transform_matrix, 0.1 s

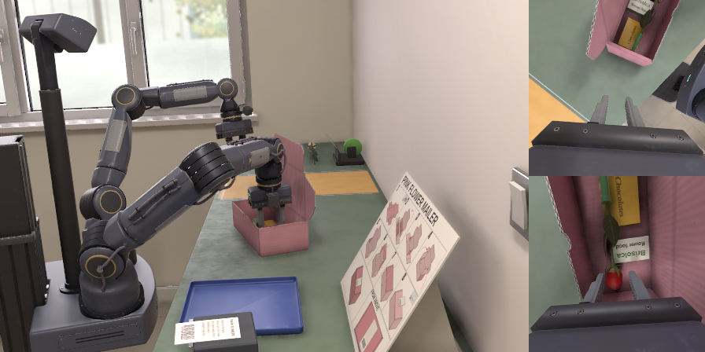R 502 -79 54, 2 8 -100, 100 -2 2, 44. L 495 246 183, 7 -20 -98, -94 -33 0, 30. Base. Camera 92 -1599 602, 24 94 -25, 96 -27 -5
right matrix: 0.013 1.000 0.025 0.502 0.997 -0.015 0.082 -0.079 0.082 0.024 -0.996 0.054; gripper: 0.044
left matrix: 0.327 -0.943 0.068 0.495 -0.921 -0.334 -0.198 0.246 0.210 0.002 -0.978 0.183; gripper: 0.030
base: 0.000 0.000 0.000

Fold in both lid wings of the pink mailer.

right matrix: 0.013 1.000 0.023 0.502 0.997 -0.015 0.082 -0.079 0.082 0.022 -0.996 0.092
